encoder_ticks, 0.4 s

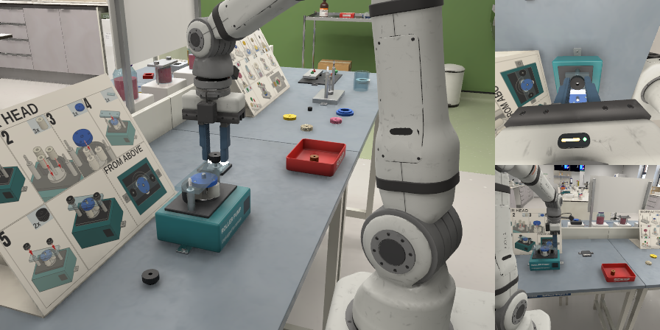R joints 25 4 116 0 60 64, 428 -168 132, 0 0 -100, -100 -1 0, 27. Torso joints 391. Camera 103 647 484, 28 -88 -39, -95 -30 -1
2330,2093,3368,2052,2732,2779,27,391

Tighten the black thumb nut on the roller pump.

2327,2094,3367,2043,2732,3428,0,391
